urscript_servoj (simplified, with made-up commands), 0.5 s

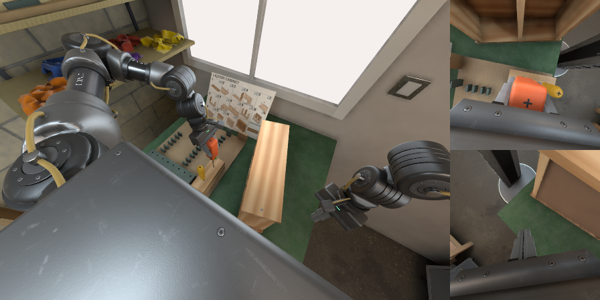R joints 92 28 -104 128 -70 6 36, 355 -149 243, -22 12 -97, 47 88 0, 0. L joints 94 62 -109 131 -58 -1 67, 380 284 243, 1 -34 -94, -100 -1 0, 42. Torso joints 879. Base. Head 34 55. Camera 110 40 763, 47 32 -82, 56 -83 0
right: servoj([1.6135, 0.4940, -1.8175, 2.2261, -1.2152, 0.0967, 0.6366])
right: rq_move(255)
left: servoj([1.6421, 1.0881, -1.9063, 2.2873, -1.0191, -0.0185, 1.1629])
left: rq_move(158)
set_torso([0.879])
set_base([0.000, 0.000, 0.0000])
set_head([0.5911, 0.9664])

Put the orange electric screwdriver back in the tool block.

right: rq_move(162)
left: servoj([1.5758, 1.0780, -1.9180, 2.2548, -0.9805, -0.0672, 1.1175])
left: rq_move(181)
